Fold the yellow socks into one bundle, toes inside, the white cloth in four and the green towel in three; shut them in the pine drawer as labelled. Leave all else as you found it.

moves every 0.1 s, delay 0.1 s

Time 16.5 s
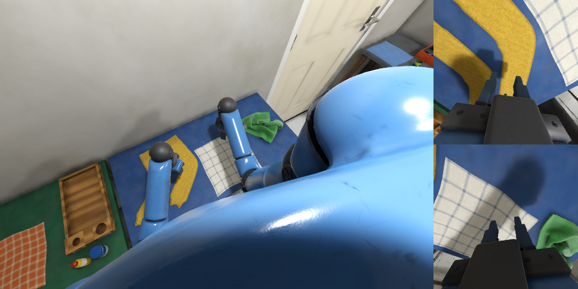C562 R506692363499600503525498597036e533652288 L451689312500600506593502464036e446652232

R454503500501482501500 L500503488495517501500
R454503500501482501500 L500503488496517501500
R453503500501483501500 L500503488498518500500
R453503500500483501500 L500504488499518500500
R453503500500482500500 L500504488500518500500
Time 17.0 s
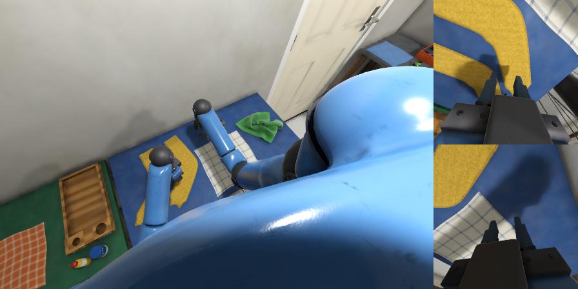C562 R479694363498600503492497600036e524649294 L451691305500600500576500435036e446653229

R453503500501482500500 L500503488500518500500
R454503500501483501500 L500503488500518500500
R454503500501483501500 L500504488500518500500
R454503500501482501500 L500503488500518500500
R454503500501483500500 L500503488499518500500
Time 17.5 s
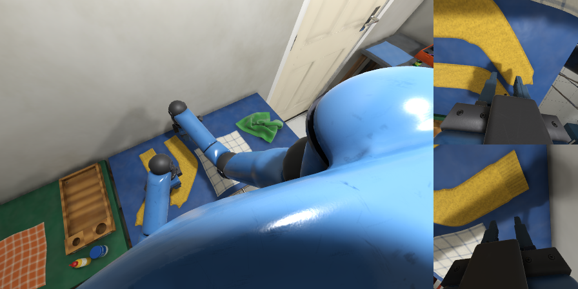C562 R453696364497600504458496591036e510643302 L451693299500600500549500413036e446654222

R456502500500484500500 L500503488500518500500
R465501500500487501500 L500504487500518500500
R476501500501491501500 L500504488500518500500
R488500500501495501500 L500503488500518500500
L501503488500518500500
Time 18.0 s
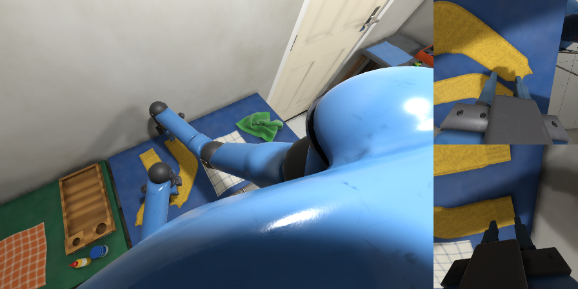C562 R435697363496600504437495578036e497634308 L451695292500600500515500401036e445654215

R500499500500500500500 L501504488500518500500
L500503488500517500500
R500500500 L499503488500516500500
L500503490500515500500
L500502494500509500500
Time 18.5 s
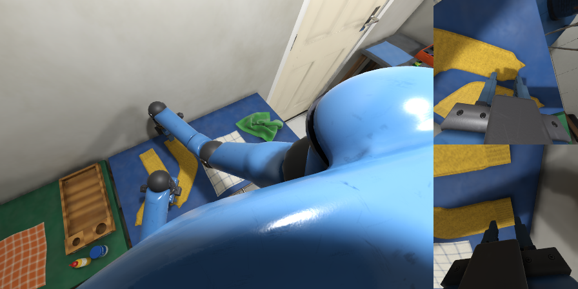C562 R434697364496600504437495578036e496633308 L451697285500600500482500402036e445654208

hold
hold
hold
R500510500498500499500 L500510500
R501520499497499497500 L500520500
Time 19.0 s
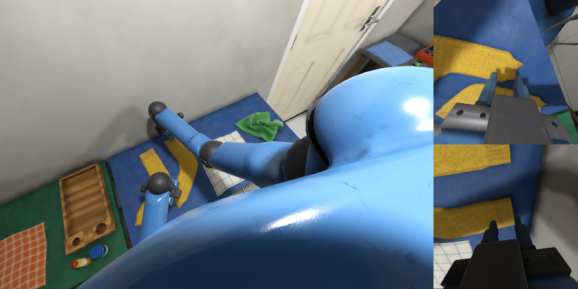C562 R434698364496600503437495578036e496633308 L451698285500600500477500403036e444653206

R501522498498499497500 L500523500
R500520499499500498500 L500521500
R500517500 L500517500
R500513500 L500513500
R500507499 L500507499
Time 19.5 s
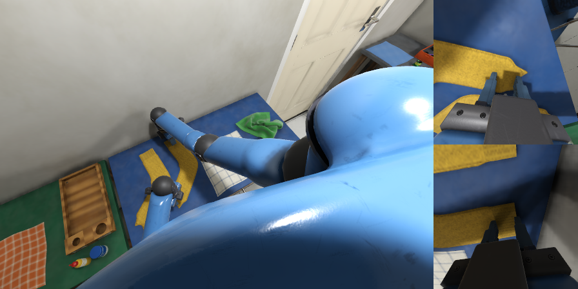C562 R434709363500600500437500577036e492628312 L451709285500600500477500403036e444653205

hold
L500502500
hold
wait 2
L500503500
hold
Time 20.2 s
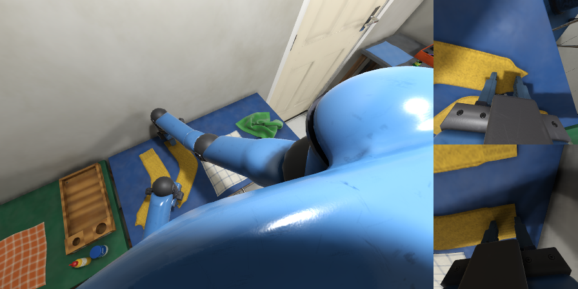C562 R434710363500600501437500577036e491628312 L451710285500600501477500403036e444653205

hold
R501503499499500500490 L500503501499500500490
R502503497499500500490 L501503503499500500490
R503503496500500500490 L501503504500500500490
R504502496500500500490 L501503504
R504503497499500499490 L501503504
R504503497499500499490 L501503503499500500490
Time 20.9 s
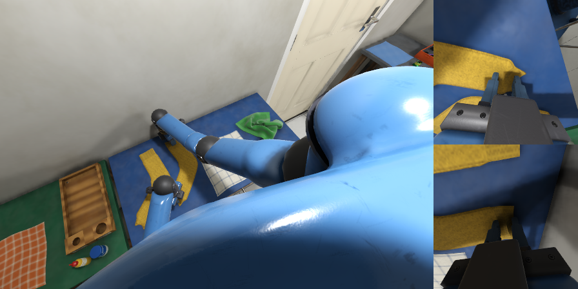C562 R435710362499600501437499577026e493630311 L451710286500600501477501403026e444653207

R503503497500500500491 L501503504499500500490
R503503496500500500492 L500503503499500500491
R504503496 L500503504500500500492
R504503496 L501503503
L501503502500500500495
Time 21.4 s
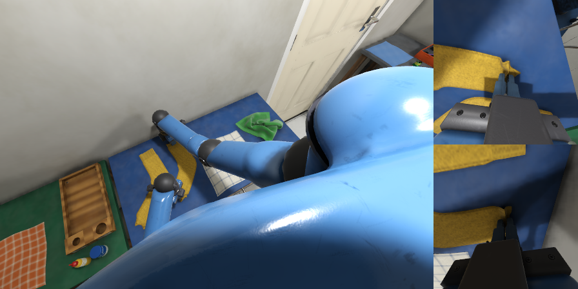C562 R436710361499600501437499577007e494632309 L451710288500600500477500403006e444654209

L500503501
hold
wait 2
R500493498 L498493499
R497481496 L495481497
R492470493499501500495 L490470493
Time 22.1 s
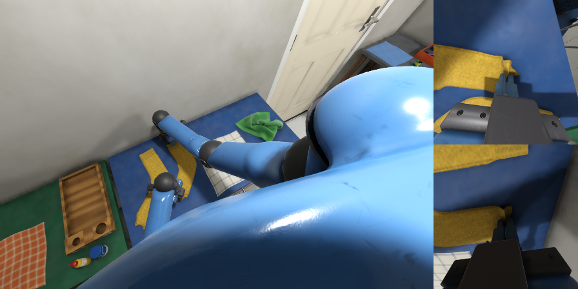C562 R436708360500600501437499577006e495633308 L451708288500600500477500403003e444654209

R487464488 L484464487499501500500
R481469480500502500500 L476469479499502500500
R476479474500503500500 L470479472500502500500
R473489471500503500500 L466489469500502500500
R472497471500503500500 L465497469499502501500
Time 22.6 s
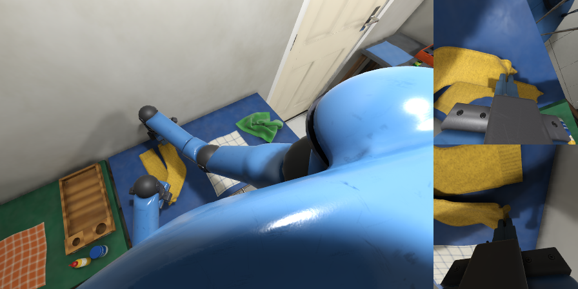C562 R428693351500600500439500579004e492633304 L441693279501600500475501403003e446653202

R472506476501503502500 L467506475499502501500
R473513484502502504500 L470513482
R476517491502501506500 L473518489
R479520495503501507500 L477520495
R481520497503501506500 L480521497500501501500
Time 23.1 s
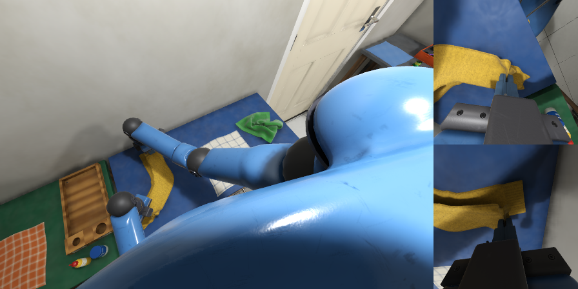C562 R413697340495600503443495582004e485630300 L424697267501600500473500404003e454651195

R483519498503501506500 L482520497
R489517498502500505500 L489517498
R497514499 L497513499
R500507500501500501500 L500507500
L501502500
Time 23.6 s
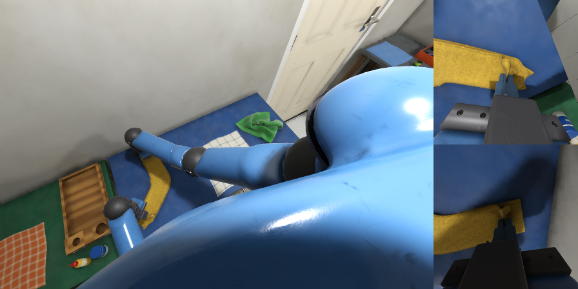C562 R406707339486599507444487582004e482628299 L416707266500600500472500404003e456651197

hold
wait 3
R501501500500500500536 L500500500500500500538
hold
hold
hold
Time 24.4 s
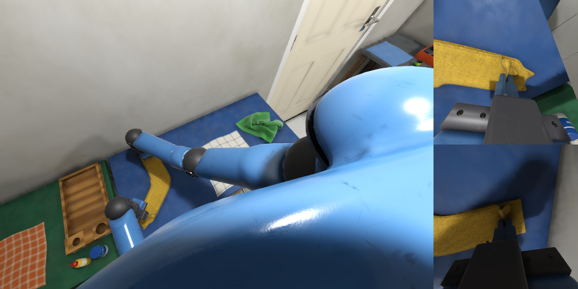C562 R406707339486599507444486582004e483628299 L416707266500600500472500404003e456651197

hold
L500500500
hold
R500499500
R499499501 L500500499
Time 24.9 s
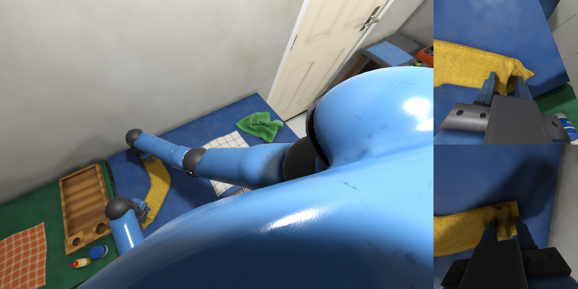C562 R406708339486599507444486582040e483628299 L416708266500600500472500404041e456651197

R498500503501500503500 L499500497501500499500
R497500504502500505500 L498499495503500499500
R497500504502500504500 L498499493503500499500
R497499505502500502500 L498500493503500500500
R496499506 L498502495503500500500
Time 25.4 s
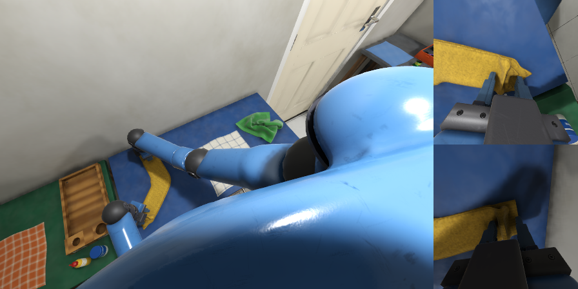C562 R405708341481598509445482582040e484630299 L416707264501600503472503404041e459651196

R496497505 L499505497
R497490504500500499500 L499507499
R499483502499500498500 L500507499
R500481500498500496500 L500504499
R500485500497500496500
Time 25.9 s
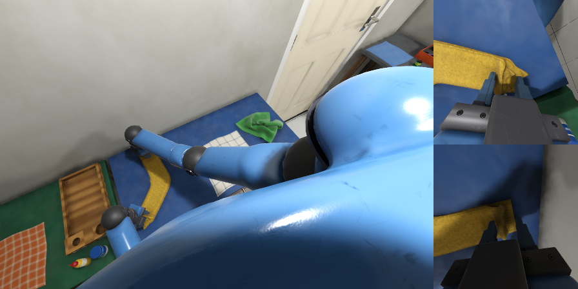C562 R403703343482598510445482581040e483628300 L415710263502600506472506404041e461650194

R499492500498500497500
R499498500
hold
hold
R511498499 L501504501500500500490
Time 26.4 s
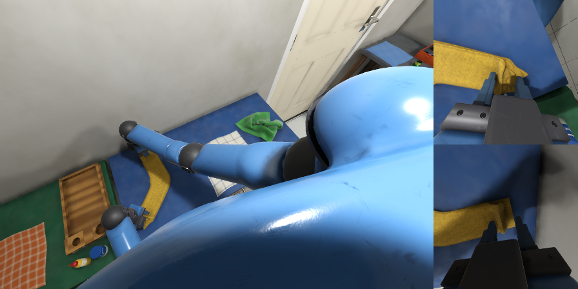C562 R403699343486599507444486582040e480625301 L415709263501600505472506404041e460650194

R525497498501501500500 L501504503500500499490
R538496497502502500500 L501504504501500499490
R547494497502502500500 L502504505501500500500
R551493496501502499500 L502504505500500500490
R552493496501502499500 L502504505500500500490
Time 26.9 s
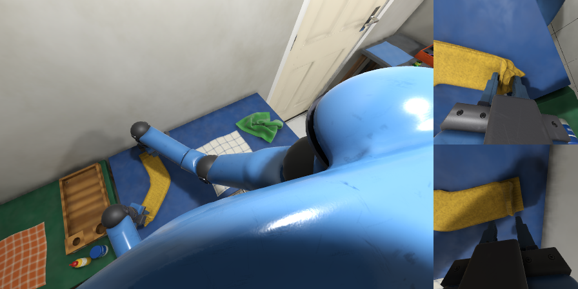C562 R419697342486599510446484583040e495639295 L415710264502600506472506404031e460650195

R553494496502502499500 L502504505500500500490
R553494496502502499500 L501504504500500500490
R553493496502501499500 L501504504
R549494497502501499500 L502504503500500500490
R530496498501501499500 L501504502500500500490
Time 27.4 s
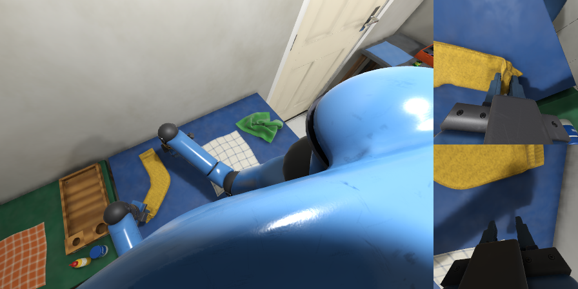C562 R447693339487598514448482584040e518650285 L416710267502600506471506404021e458651196

R510499499 L500504501500500499490
L500504500499500499493
L500504500499499500494
L500504499
hold
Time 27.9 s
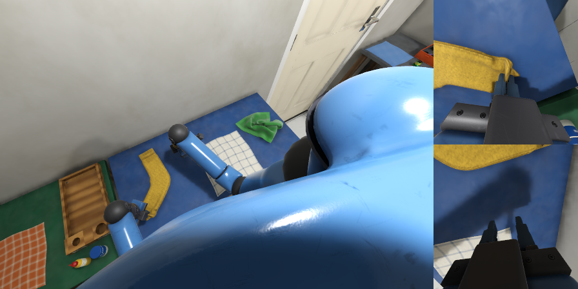C562 R455692338488598514449481584040e523652281 L416709267502600506472507404006e458651196

hold
L500504499499500500490
hold
hold
hold
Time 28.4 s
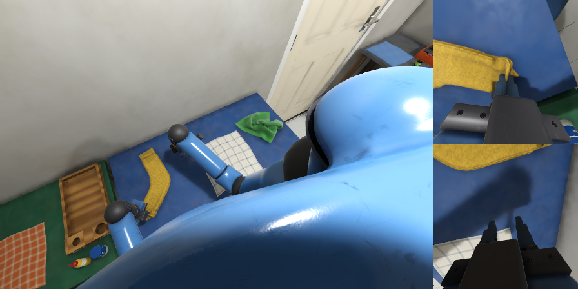C562 R455692338488598515449481584040e523652282 L416709267502600506472506404004e458651196

R509498500 L500495503498499500500
R520497499501501500500 L501486507497497500500
R531496497 L501482510496496501500
R540495496501501499500 L501482508497497501500
R542494496501502499500 L501488504498498501500
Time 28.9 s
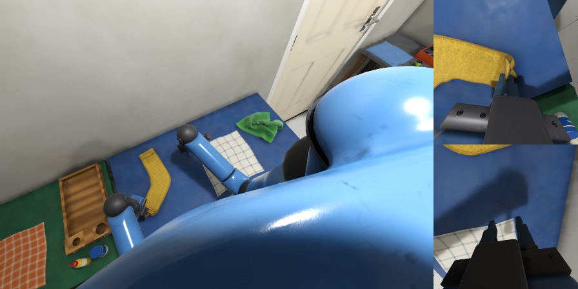C562 R466690337488598516450481584040e529653278 L417704270501600502476502403004e455652198

R539494497502502499500 L501496501499499500500
R530496497
R521498498
R511499499
hold
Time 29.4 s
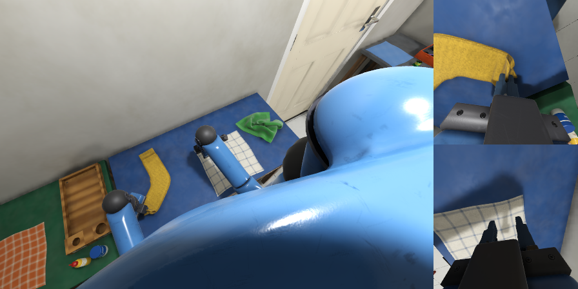C562 R483688336490598518451479585040e539654269 L417702271500600501477501403004e453652200

hold
L501493509498498500500
L502486520497495501500
L503481533499492503500
L504479542502489505500
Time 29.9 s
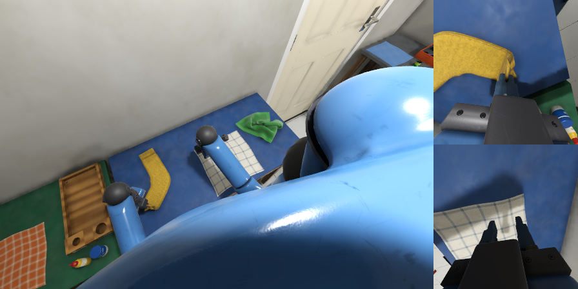C562 R483688336490598518451479585040e540654269 L417698277499600498482498402004e450653205

L504486547501488504500
L504497548498488501500
L504509544496489499500
L504517536494491498500
L503520526492494497500
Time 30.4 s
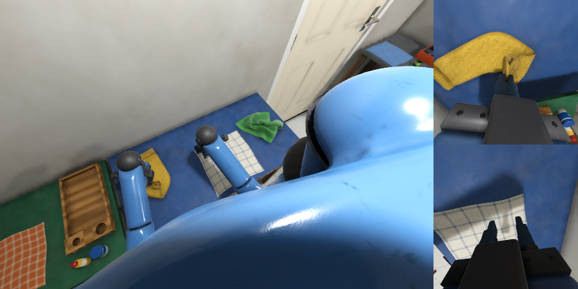C562 R483688336490598518451479585040e540654268 L420696302496600494504494400004e442653227

L502519518490496497500
L501516512488497497500
L501511507488499497500
L500505503492500498500
hold
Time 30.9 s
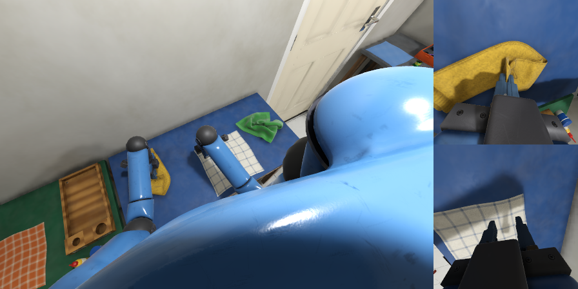C562 R483688336490598518451479585040e540654268 L420704310502596473508473404004e438648247

hold
hold
hold
hold
L500500500500499500530
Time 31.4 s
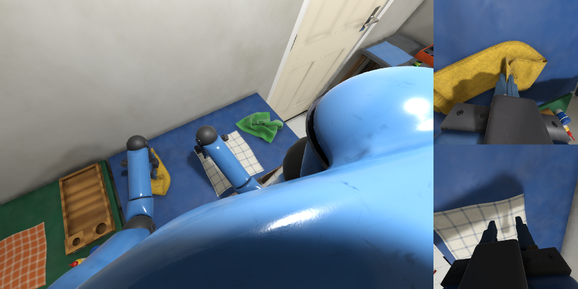C562 R483688336490598518451479585040e540654269 L420704310502596472508472404004e437648248

hold
L500500500
hold
hold
hold
hold
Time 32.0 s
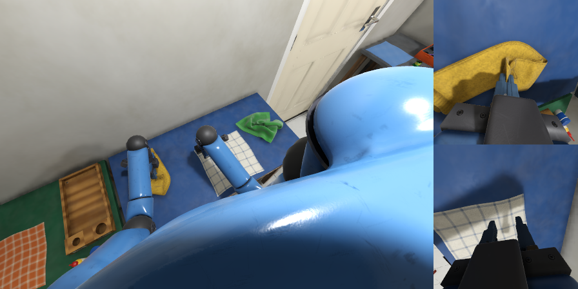C562 R483688336490598518451479585040e540654269 L420705310503596473509472404009e437648248

hold
hold
hold
L500500504
L499499510
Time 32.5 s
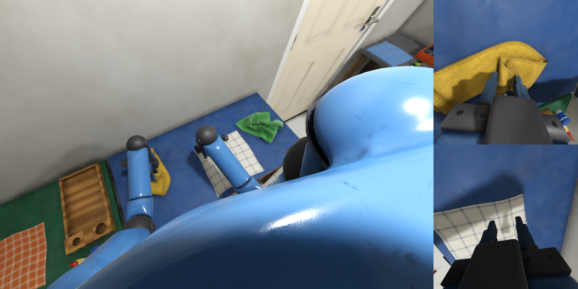C562 R483688336490598518451479585040e540654269 L420705310503596472509472404034e437648248

L499499515
L499500517
L498498518
L498495518
L497490518501499500500
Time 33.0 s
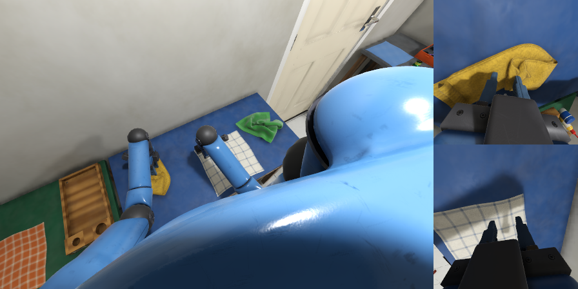C562 R483688336490598518451479585040e540654268 L419704319503596472509472404034e436644256

L495483519502497500500
L491483520504493501500
L487490520506488502500
L484497519507485502500
L483500519507484503500
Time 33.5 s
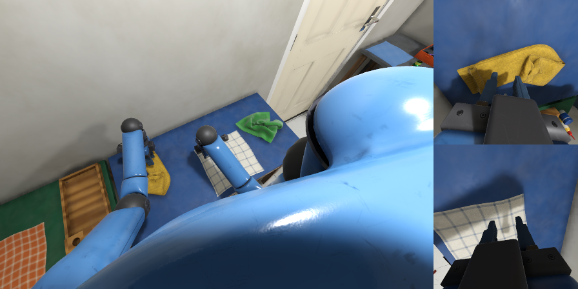C562 R483688336490598518451479585040e540654268 L415698330504598480523479405034e433639264

L483501519507484503500
L484500519507484503500
L485500517507485503500
L486500516507486502500
L490501512505490501500
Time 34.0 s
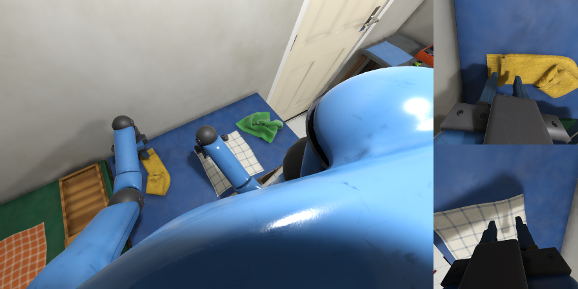C562 R483688336490598518451479585040e540654268 L406698340503600494551493414034e429636267

L495500505
hold
hold
hold
hold
L500510499
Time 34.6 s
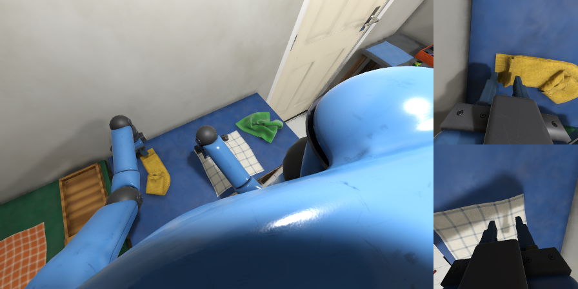C562 R483688336490598518451479585040e540654268 L404698342503600497556496418034e427635268

L500520499
L500521499
L500519500
L500516500
L500512499
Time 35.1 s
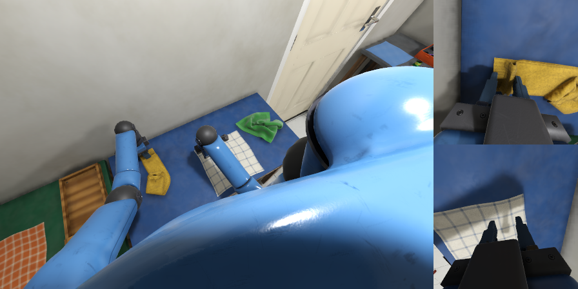C562 R483688336490598518451479585040e540654268 L404708342503600497556496418034e427635269

L500507499
hold
hold
L500504499500500500500
hold
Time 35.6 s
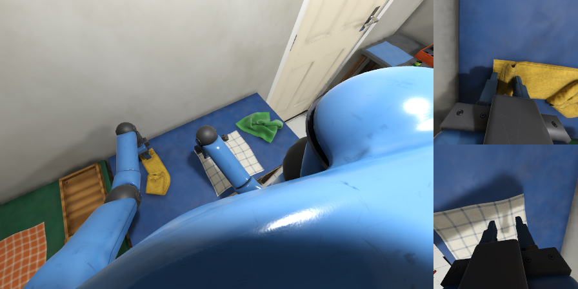C562 R483688336490598518451479585040e539654269 L403709342502600497556496418034e427634270

hold
L501504498499500500466
L502504497
L502504496
L503504495
L503504494
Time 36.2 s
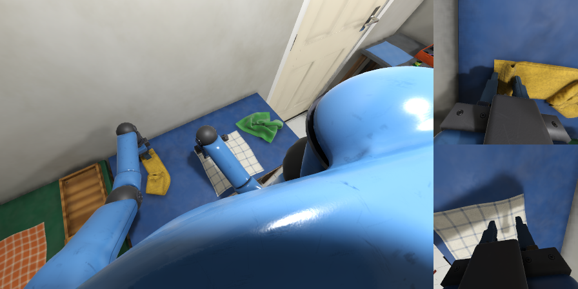C562 R483688336490598518451479585040e540654269 L404709342502600497556497418025e427635269

L502504495
L502504496
L503504495
L503504494
L503504494
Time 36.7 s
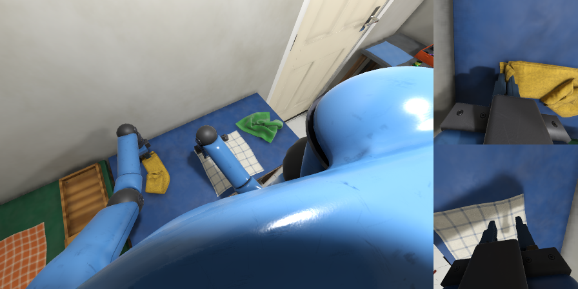C562 R483688336490598518451479585040e540654268 L405709340502600497556497418007e428636267

hold
hold
hold
L503494493502501501500
L506483487505503503500
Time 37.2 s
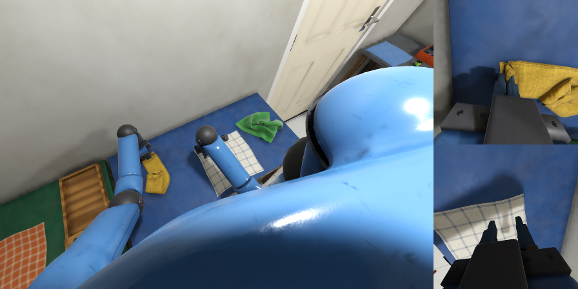C562 R483688336490598518451479585040e539654269 L405709339502600497556497418007e429637266

L509474482508504505500
L511469477510505506500
L514468471512506507500
L515471467513507507500
L516478466514508507500
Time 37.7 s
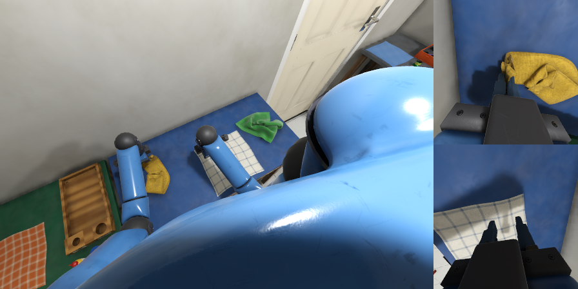C562 R483688336490598518451480585040e540654269 L410696329493599514549516414007e437649244

L516484465514508507500
L517492463515507507500
L517500462515507507500
L517507463515507506500
L516513466514507505500
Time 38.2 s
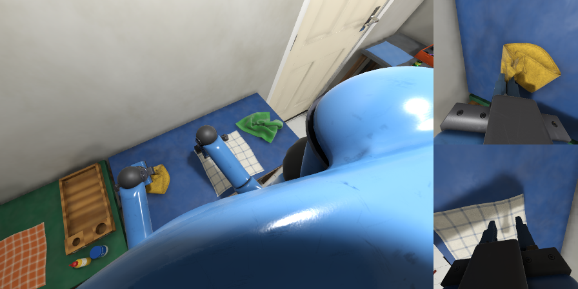C562 R483688336490598518451480585040e540654268 L419689309484590541533544417006e447654209

L514517471512506504500
L511519478509505503500
L508519484506503502500
L505516489504502502500
L503511493503501501500
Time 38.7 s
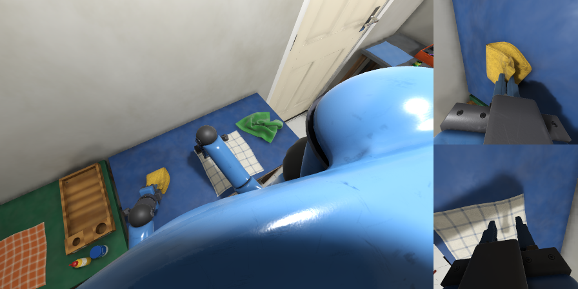C562 R483688336490598518451479585040e540654269 L426698295483578560522562425006e452647182

hold
hold
hold
hold
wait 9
R491501493499501500500 L500500500500500500516
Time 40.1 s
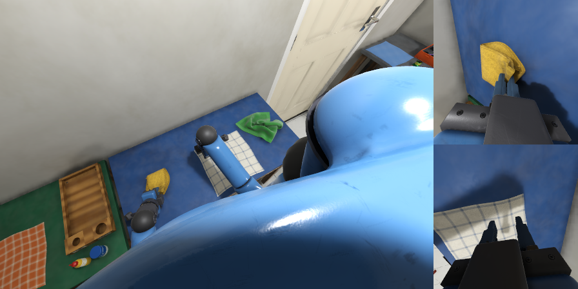C562 R483688336490598518451479585040e540654269 L427701293483577562521564426006e453646179

R481502484497501499500
R472503476495501498500
R465504470493501498500 L500500499
R462505468493501498500 L501498494
R464505469493501498500 L503496489
